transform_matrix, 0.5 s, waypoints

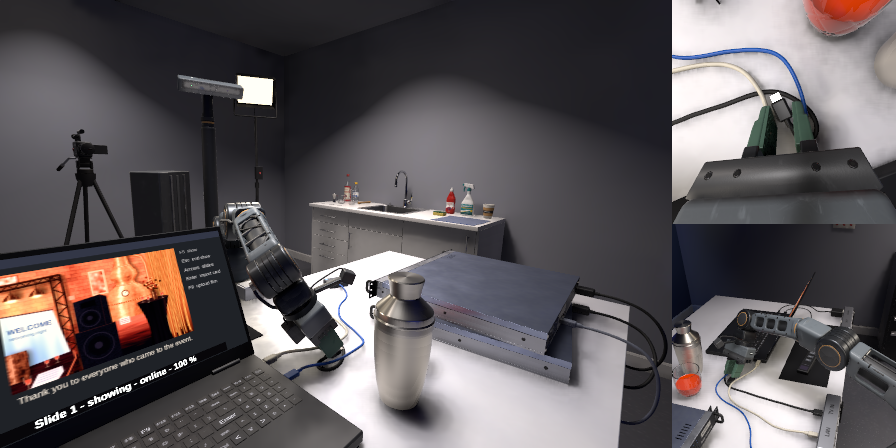R 397 -548 960, 51 23 -83, 47 -88 4, 22. Camera 382 -1117 1293, 4 98 -18, 100 -3 3
matrix: 0.724 0.469 0.506 0.397 0.408 -0.882 0.234 -0.548 0.556 0.037 -0.830 0.960; gripper: 0.022

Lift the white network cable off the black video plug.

matrix: 0.724 0.469 0.506 0.397 0.408 -0.882 0.234 -0.548 0.556 0.037 -0.830 0.951
